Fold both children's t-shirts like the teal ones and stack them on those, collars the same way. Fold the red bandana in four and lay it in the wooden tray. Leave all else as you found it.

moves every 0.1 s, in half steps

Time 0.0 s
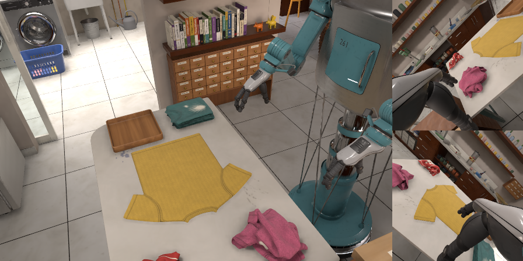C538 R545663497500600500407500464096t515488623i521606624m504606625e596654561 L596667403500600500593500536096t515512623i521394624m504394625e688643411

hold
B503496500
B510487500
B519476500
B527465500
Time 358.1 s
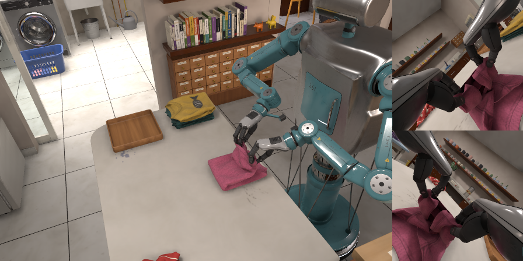C538 R534704488464590474431456443000t516542623i521557626m504554624e547671585 L544704460456590496590544503000t516458623i521444625m505443625e626676400

R516550506497500514500e527528509 L516550506493500512500
R512542504498498511500e520520506 L512542504494500509500
R507530503 L508528502497502507500
R503516501499500503500 L504516499
hold
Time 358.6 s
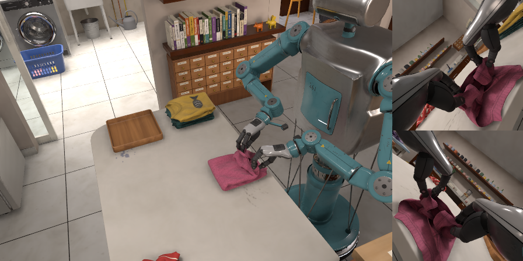C538 R536712489458586472434450444000t516542623i521557626m504554624e552676587 L547712461450587494587550501000t516458623i521444625m505443625e631679402

hold
hold
hold
hold
L496500498
R498498501
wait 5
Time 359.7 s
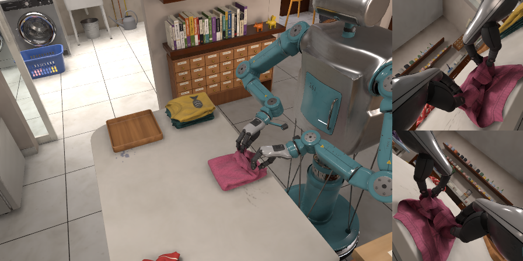C538 R536712489458587472434450444000t516542623i521557626m504554624e552676587 L546712461451587494587550501000t516458623i521444625m505443625e631679401

R503502501499500506500 L504500502499500506500
R508504505497498509500 L508502505497498509500
R513506508496498512500 L514506507496498512500
R517508511496500512500 L519506511496500512500
R522512512495500508500 L525510512497500509500
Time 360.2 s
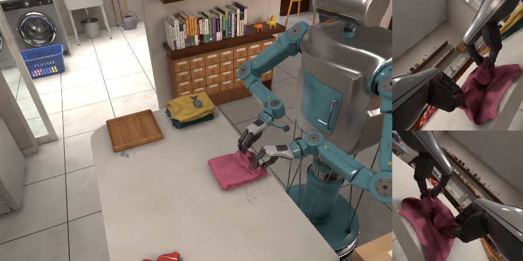C538 R538713490452582470438444445000t516542623i521557626m504554624e555678588 L549713462444582491583556500000t516458623i521444625m505443625e634682403

R525514510498500504500 L527512511
R524516508 L523514509499500503500
R519514507 L519514507
R510508505 L512510504
L506504501
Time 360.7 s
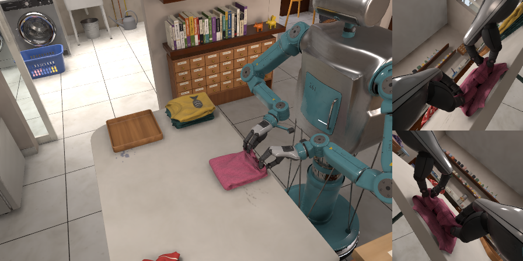C538 R543716492450581469439442446000t516542623i521557626m504554624e558680590 L554716464442581490581558499000t516458623i521444625m505443625e638684405

hold
hold
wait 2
R503500501501500497500t501508497m501498499 L500500500501500497500t500492497i500507497
R504500502503498493500t500502499i500495498m501501500 L503500501502500492500t500498499i500503498m500501499
R504500502505498490500t499494501i500501500m500505501 L504500499502502489500t499506501i500498500m500498500
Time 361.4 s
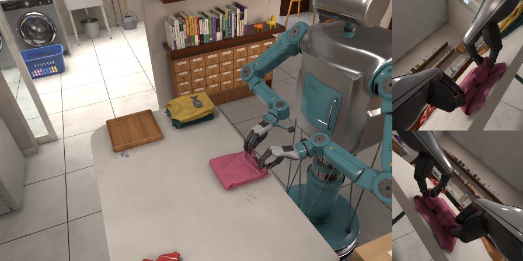C538 R544716493453583470438445444000t516541623i521557626m504555625e558680590 L554716464445583491583555500000t516459623i521444625m505443625e638684405

R504500502506498487500t499493502i500502500 L504500499503502486500t499507501i500497500
R505500504507500486500t500489502i500507500m500508501 L506500498506502484500t499512501i500492501m500493500e488488489
R505498504507500486500t500494501i500503500m500503500 L507498500505502482500t500506501i500496501m500497500
R505500504506498484500t500493500i500506500m500506500e484486498 L507500500505502482500t500507500i500493500m500494500
R507500503506498484500t500499500i500501500m500501500 L506500501505502482500t500502500i500498500m500498500
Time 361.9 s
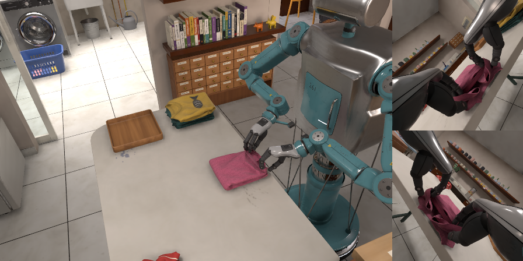C538 R546717494465590475432457441019t515530625i521564626m504563625e556678590 L557717464458590496591543500019t515470624i521436625m504436625e636681402

R505500504506498484500t500495500i500505500m500506500 L506500501505502485500t500506500i500494500m500494500
R505500504506500484500t500499500i500501500m500501500 L506500501505502485500t500502500i500498500m500498500
R505498504504500488500t500494500i500506500m500506500 L506500501504500488500t500506500i500494500m500494500
R504498502505500492500i500505500m500505500 L503500501503500491500
Rt500495500
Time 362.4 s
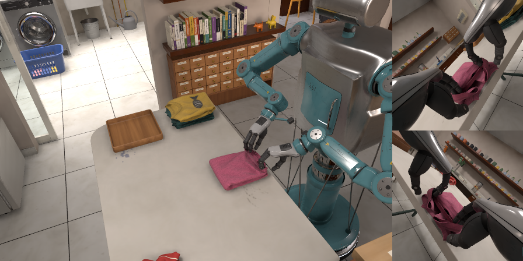C538 R547717495475595479428467438031t515524625i521570626m504570625e553676590 L558717465467595500595533501032t515476624i521430626m504430625e634680401

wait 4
L502500499
R500500500499500498500
R502502499499498496500 L501500502501500497500
R503502501503498493500 L501500502502500492500
R502500503503500491500 L503500501502502489500
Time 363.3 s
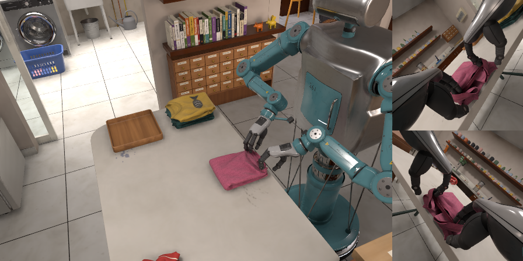C538 R548717495478595479428470438033t515523625i521571626m504571625e553675590 L558717465470595500595530501033t515477624i521429626m504429625e633679401

R505500504506500487500 L507500500504502488500
R508500505506498484500 L511500502505502485500
R513500506506496484500 L514500503506502484500
R517500508506496484500 L518500502506502484500
R519500511506496484500 L524500504505502485500
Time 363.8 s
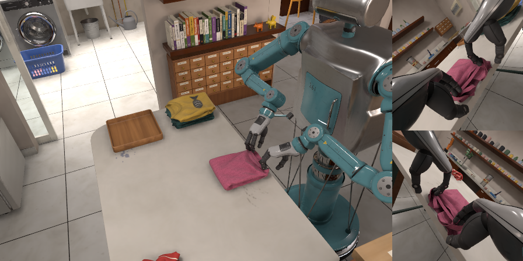C538 R551717496491598484426483435033t515523625i521571626m504571625e551673590 L562717466483598506598517500033t515477624i521429626m504429625e632677399

R524498515506496487500 L529498505505504485500e498488489
R527494516503496491500 L530494506504504488500e498486489
R517482511503498493500 L519482504502504492500e495488492
R505468504503500493500 L507468500501502494500
R497456502e478478493 L498456497
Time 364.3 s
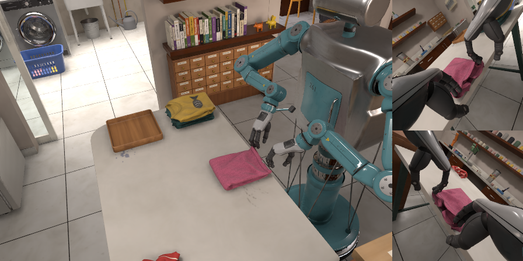C538 R556713500500599488426492433033t515522625i521571626m504571625e550671592 L568713467492599509600508498033t515477624i521429626m504429625e631674397

R494452499501500497500 L495452496501500497500
R492456498 L491454497501500497500
R486460497501500497500 L487462494502498496500
R480464494 L482464490
R474466493501502497500 L476466489502498499500
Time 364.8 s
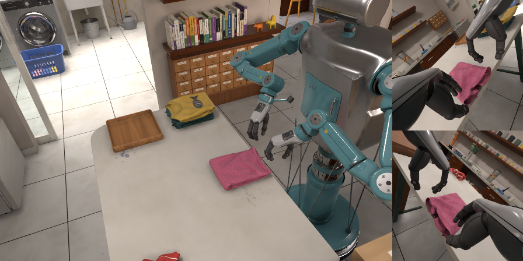C538 R553702499502599488426493433033t515523625i521571626m504571625e545665590 L565702465494599510600506499033t515477624i521429626m504429625e625671396

R468468492499504496500 L471468488503498498500
R465470490 L464470485
R462476489499502498500 L463474484502496499500
R462480489499504498500 L466480484502496499500
R466484491499504498500 L469484485e487482494
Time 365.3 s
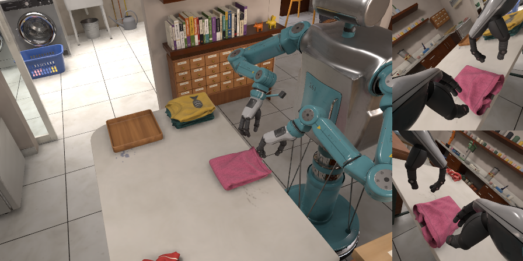C538 R544695496504599488424495435033t515522625i521571626m504571625e542660589 L557695462495599512600505501033t515477624i521429626m504429625e620667395

R470486491499502498500 L472488487503498501500e490484495
R478490493499502498500 L477492491
R484494494e493490497 L484494494
R491498497 L491496497500498500500
hold
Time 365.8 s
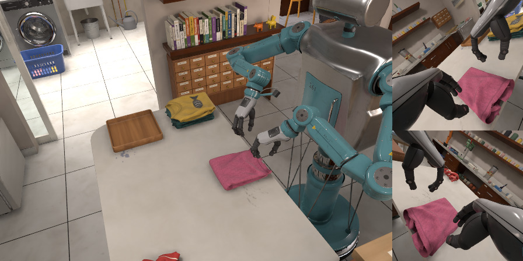C538 R538693494505599487423496436033t515522625i521571626m504571625e540658588 L552693459495599513600505503033t515477624i521429626m504429625e618664394

hold
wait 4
L500502500
hold
hold
hold
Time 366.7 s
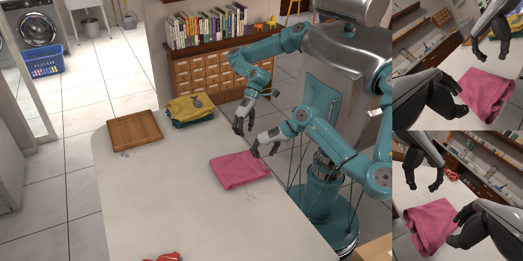C538 R538693494505599487423495436033t515522625i521571626m504571625e540658588 L552693459495599513600505503033t515477624i521429626m504429625e618664394

R488500496499502498500t500496500i500504500m500504500 L489500498t500505500i500495500m500495500
R473500489t500493500i500507500m500507500 L474500493502498499500t500508500i500493500m500493500
R458502480497504499500 L455502489504496499500
R446504473496506498500 L441504486504494499500
R438506471498508497500 L432508484504492499500
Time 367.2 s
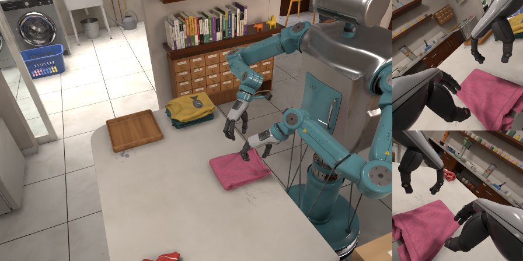C538 R529694490507599485421496439047t515516625i521578626m504578625e539658585 L541694457496599515600503507047t515485624i521422626m504422625e615664396

R437510469498508497500 L431510485504494499500
R440512470498508497500 L434514483504494499500
R443514471498506497500e490496471 L438516486503494498500
R446522473499506496500 L441522486503494498500
R448530475499506496500 L444530487503494498500
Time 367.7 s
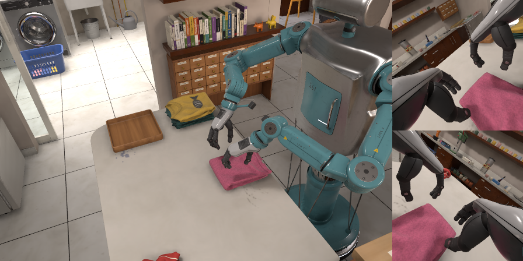C538 R514698482510598484417499444047t515516625i521578626m504578625e537657577 L525698453497598519599501512048t515485624i521422626m504422625e608664401

R454540477498506494500 L450540490504494495500e478502521
R461544480499504496500 L457544492504494495500
R471540485501504497500 L468538495
R481530489501504497500 L480530494501498497500
R491516494 L491516497
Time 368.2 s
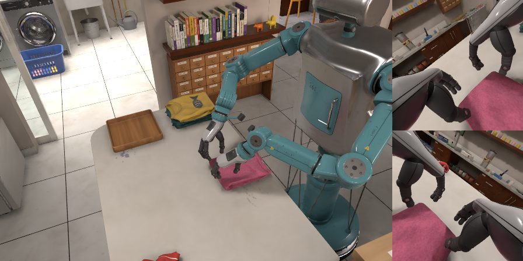C538 R506707477514598484415503447047t515516625i521578626m504578625e537660570 L516708451500598521599496515048t515485624i521422626m504422625e603666406

R497506499500500500500
hold
hold
hold
R500508500 L500508500
R500518500502500499500 L498518501
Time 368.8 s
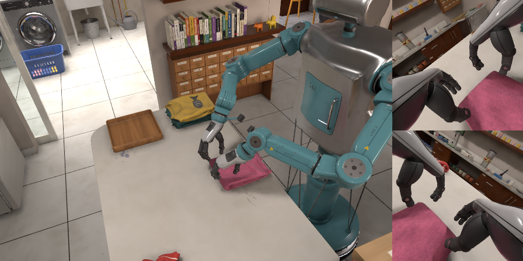C538 R506708477513598484415503447047t515516625i521578626m504578625e538661570 L516708451500598521599496515048t515485624i521422626m504422625e603666406

R501528497 L498528501
R501534497501500497500 L498534501502500499500
R501538497501500497500 L498536501
R499536498 L498536501501498497500
R500530500502500499500 L498532501
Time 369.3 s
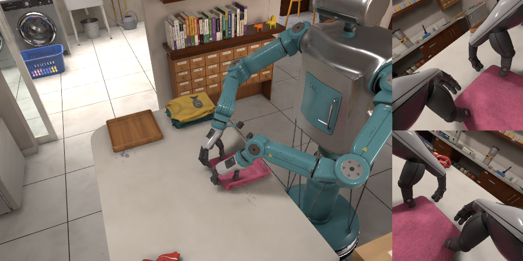C538 R506717477515598485415505447047t515516625i521578626m504578625e539664568 L516717451501598522599495516048t515485624i521422626m504422625e603669409

R500524500 L498524501
L500512500
R500504500 Lt501500500
R500500500
hold
Rt501499499
R500502500 L500502500
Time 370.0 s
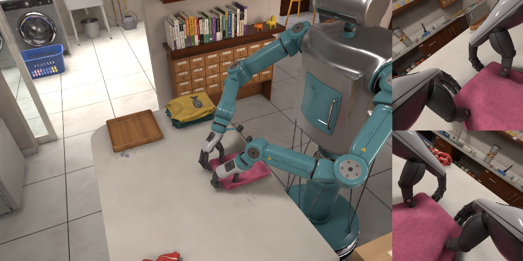C538 R506720477516598485415506447047t515515624i521578626m504578625e540665567 L515720451502598521599495516048t515485624i521422626m504422625e603670410

R502504499 L500504500
R502504499
R502506499 L499504503t500499500
R500506500
L500504500
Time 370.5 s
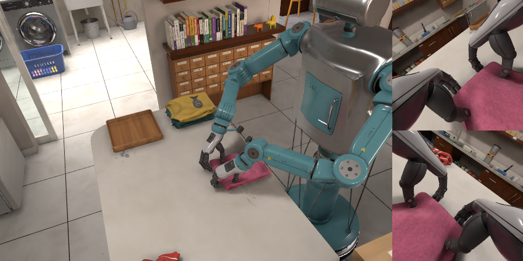C538 R506721477516598485415506447048t515515624i521578626m504578625e540666567 L515721451502598521599495516047t515484624i521422626m504422625e603670410

R500502500 L500504500
Rt500500501
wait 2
R500504500t500502500i500498500m500499500 Lt500498500i500502500m500501500
R503504501t500506499i500495499m500497499 L503504501t501493500i500505500m500502500
Rt500501500i500499500m500499500 Lt500496500i500504500m500504500
R503504501t500508499i500495499m500497499 L504504499t501492499i500505499
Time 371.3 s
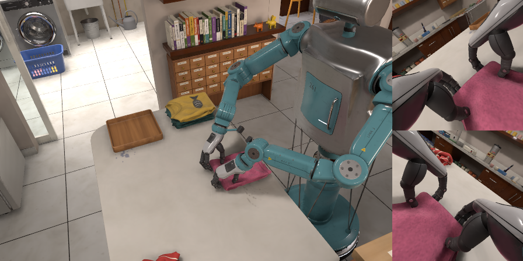C538 R507721477516598485415506447043t515518624i521575625m504576625e540666567 L516721452502598521599495516042t515482624i521426626m504424625e603671410

R503504501t501519497i499489498m500494499 L503504501t501481496i500512497m500507498
R504506502t503529492i499481496m500490498 L503504501t502471492i499518495m500510497
R502506503500500500500t502527492i499483496m500490498 L503504501t502474492i499516496m500510498
R502504503i500488497m500491498 L503504501t501485495i500510498m500507499
R504504502t500508498i500492498m500494499 L503504501t500492499m500505500
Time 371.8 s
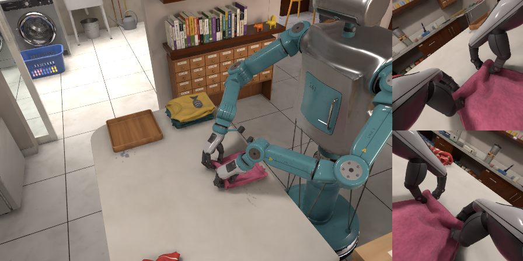C538 R507722477516598485415506447007t517540620i521561623m504565623e541666568 L517721452502598521599495516007t517459619i520439623m504435623e604671410

Rt500504499i500494499m500497500 L504504499t500496500i500506499m500503500
R504506502t500503500m500498501 L504504499m500503500
Rt499501501i500496500 L506504501t499500500i500505499m500503500
R504506502t499503500i500495499m500497500 L506506501
R504506502 Lt499500501i500504500m500502500
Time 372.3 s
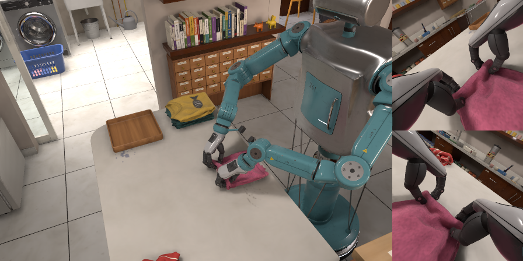C538 R508722477516598485415505447007t517540621i521561624m504563624e541666568 L518722452501598522599495516007t517460621i521439624m504437624e605671410

R505508504t500508498i499491498m500495499 L504506499t500494498i499508498m500504499
R505508504 Lt500488496i499512496m500506498
R505508504t501515494i499486495m501493498 L506506501t501483493i499515494m500508497
R505508504t501518492i499483493m501491497 L507506500t501482492i500516494m500508497
R506508506t501519491 L507508500t501482492
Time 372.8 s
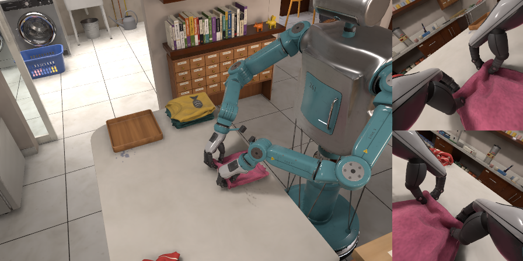C538 R509722478516598485415505447004t517541621i520560624m504561624e541667569 L518721452501598522599495516004t517459621i521440624m504440624e606672409

R506508506i500483493 L506508498t501482492i499517494
R506508506t501519491i500482493m500492497 L507506500t501481492m501508497
Li498518493
Rt501520491m500491497 L504508499t501480491m500508497
R502508503 Lm500509497
Li500519493
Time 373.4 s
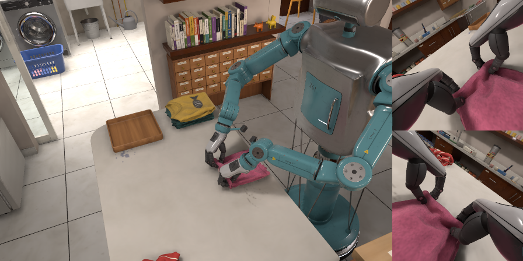C538 R510722478516598485415505447004t517541622i520560625m504560625e541667569 L519721453501598522599495516003t517459621i520440625m504441624e606672409

Ri500481493
Lt502479491
Li500519492
Rm501491496 Lm500509496
Rt501521490 Lt502478490i500520492
hold
hold
Lm501510496
hold
hold
Lt502477490
hold
hold
Lt502477489i501521491
L503510498
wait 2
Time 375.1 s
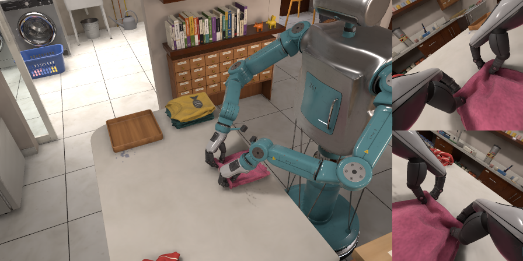C538 R510722478516598485415505447003t517541622i519559625m505559624e541667570 L519721453501598522599495516003t517459623i521441625m504441625e606672409

R502502503 L504502499
R502494503501500502500 L504494499498502501500
R502482503501498504500i501481492 L504484499498502504500
R501472502499498506500 L504474499496502505500
R501462502498498508500 L504462499496502505500m501510495
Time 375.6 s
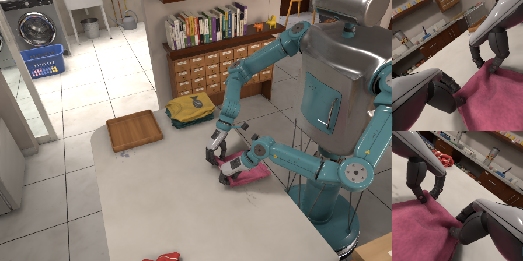C538 R510718479513598485416503446003t518541622i521559625m505558624e541666571 L520718453499598520599498515003t518459623i521441625m504442625e607671408

R503454501498498508500 L504454499494502506500
R504446502499498510500 L504448499494502509500
R505442504499496510500 L506442501494504509500
R507440503499496510500 L507440500494504509500
R505440504499496513500 L507440500494504509500
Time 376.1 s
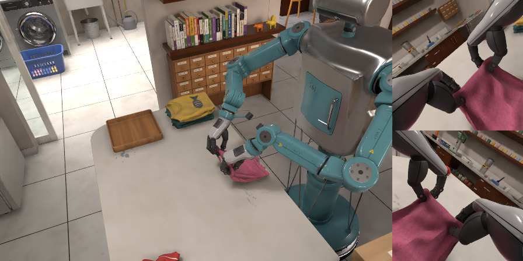C538 R511704479505599484417495444003t518541622i521559625m505558624e539662574 L521704453493599515599506512003t518459623i522441625m504442625e607668404

R507440503499496513500t500522490e487474509 L507440500494504509500
R508438505500496512500 L508438502491504508500e493474486
R508438505502496511500 L508440502491504508500e491472487
R505438504500496512500 L506438501494504509500
R505440504499496510500 L506440501494504509500
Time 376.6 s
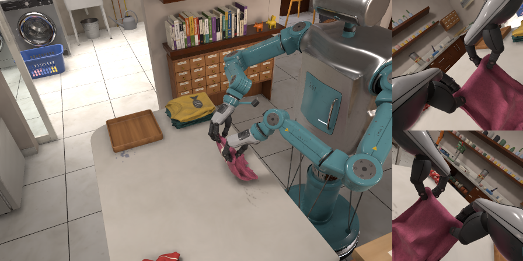C538 R513688480494598483420485441003t518541622i521559625m505559624e536656575 L523688453485598509599514508002t518459622i522441626m504442625e606662401

R504438502499498510500 L504438499493502507500
R501436502501498509500 L502438499494502506500
R498436501501498509500 L499436498494502506500i498521491
R496436501500498507500m500491496 L496436498494504506500
R492436498500498507500 L493436497494504506500
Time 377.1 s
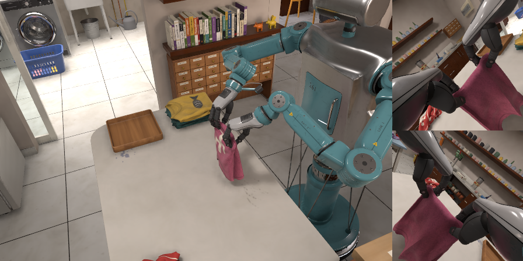C538 R512671480486598483423479440003t518541622i521559625m505559625e533649574 L523671453479598504598521504002t517459622i518441625m504442625e602655400

R489436498500498507500 L490436495494502506500
R486436497500498507500e488460493 L487438492496500505500e482462498
R484442498502498506500 L487442492496500505500
R483448497501498504500 L487448492
R486456497501498504500 L487456494497502502500
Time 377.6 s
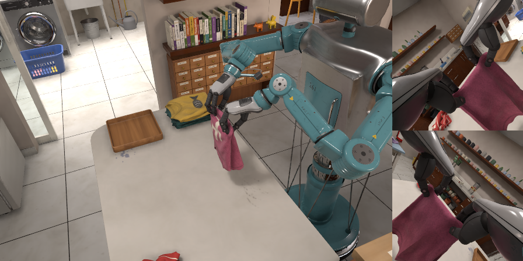C538 R509656479481597483426474438003t519541622i521559625m504558625e531640572 L520656452474597501597526502002t517459622i517441625m504442625e597647400

R487462499 L487464494
R490472499499500503500 L491472494498500501500
R492480498 L494482494498500501500
R493490500 L497490495
hold
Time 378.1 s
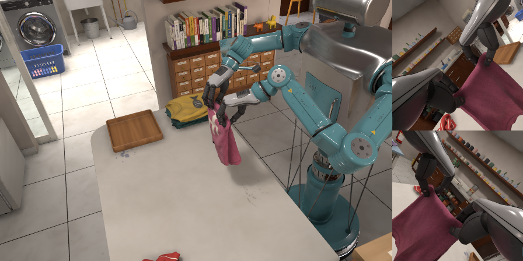C538 R507649478479596482427473438003t519541622i521559625m504558625e530637570 L518649451473596500596527501002t517459622i517441625m504442625e595643400

hold
hold
hold
hold
hold
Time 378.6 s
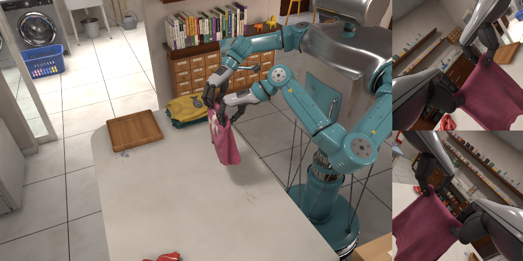C538 R507649478479596482427473438003t519541622i521559625m504559625e530637570 L518649451473596500596527501002t517459622i517441625m504442625e595643400

hold
hold
hold
hold
hold
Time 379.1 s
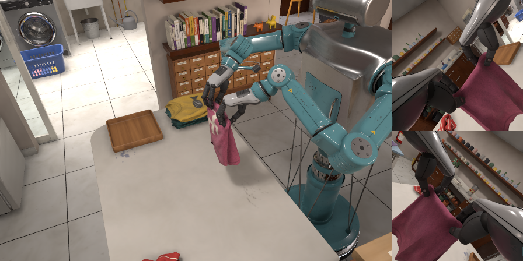C538 R507649478479596482427473438003t519541622i521559625m504559625e530637570 L518649451473596500596527501002t517459622i517441625m504442625e595643400

hold
B500497500
B500490500
B500481500
B499472500
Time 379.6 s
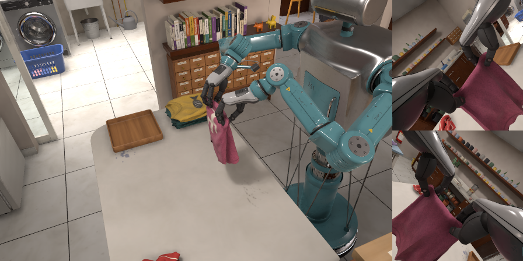C538 R506649482479596482427473438003t519541622i521559625m504559625e528637574 L516649454473596500596527501002t517459622i517441625m504442625e594643404

B498463500
B497455500
B497449500
B497444500
B497439500
